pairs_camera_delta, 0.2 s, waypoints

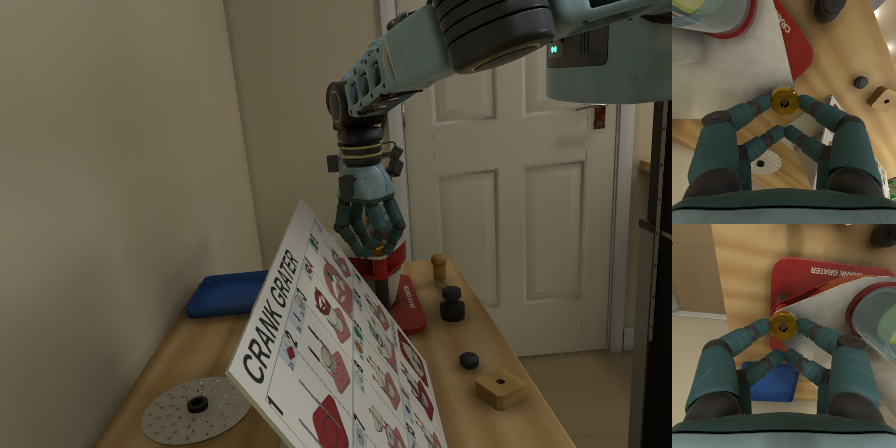R 47 -16 1000, 10 96 27, 11 25 -96, 25, tips 19 -21 130, 19 20 131, -19 7 126, -19 -7 126. L 54 38 808, 10 96 27, 72 12 -68, 24, tips 19 20 130, 19 -19 131, -19 -6 126, -19 7 126. Base. Camera 414, -10 -96 -27

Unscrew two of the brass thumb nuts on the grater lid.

R: position x=+6 y=+2 z=-11 rotation rx=-3.9 ry=-36.2 rz=-10.3 grip=-15 thumb thumb_x=+0 thumb_y=+7 thumb_z=-2 index index_x=+0 index_y=-11 index_z=-3 middle middle_x=+0 middle_y=+3 middle_z=+1 ring ring_x=+0 ring_y=-3 ring_z=+1 | L: position x=+11 y=+0 z=-5 rotation rx=-3.9 ry=-36.7 rz=-10.5 grip=-14 thumb thumb_x=+0 thumb_y=-13 thumb_z=-4 index index_x=+0 index_y=+19 index_z=-7 middle middle_x=+0 middle_y=+5 middle_z=-2 ring ring_x=+0 ring_y=-4 ring_z=-2 | base forward=+0 left=+0 turn_left=+0.0
